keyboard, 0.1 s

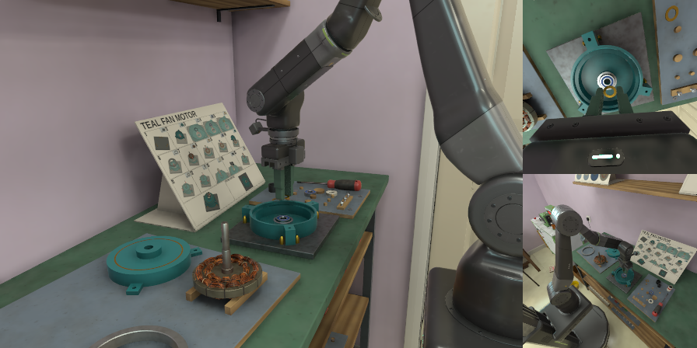R 46 305 882, 0 100 0, 62 -1 78, 24. Base. Camera 403, -1 28 96, 100 3 0

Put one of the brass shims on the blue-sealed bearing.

> a1 f9 s2 x24
